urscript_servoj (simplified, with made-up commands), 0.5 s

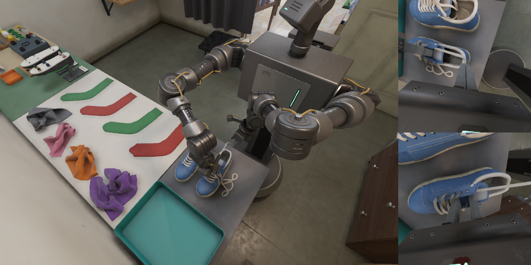R joints 96 9 -109 89 -69 25 76, 471 -52 94, -30 11 -95, -95 -9 29, 21. L joints 107 -13 -104 132 -70 -20 147, 332 -52 140, 27 -23 -93, -96 -8 -26, 0. Torso joints 721. Base. Camera 767 147 920, -41 -39 -83, -65 76 -4
right: servoj([1.6744, 0.1520, -1.8989, 1.5455, -1.1986, 0.4299, 1.3347])
right: rq_move(205)
left: servoj([1.8709, -0.2216, -1.8151, 2.3056, -1.2267, -0.3421, 2.5606])
left: rq_move(254)
set_torso([0.721])
set_base([0.000, 0.000, 0.0000])

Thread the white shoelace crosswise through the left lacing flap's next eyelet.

right: servoj([1.6698, 0.1238, -1.8916, 1.5281, -1.1999, 0.4302, 1.3470])
set_base([0.000, 0.000, 0.0001])
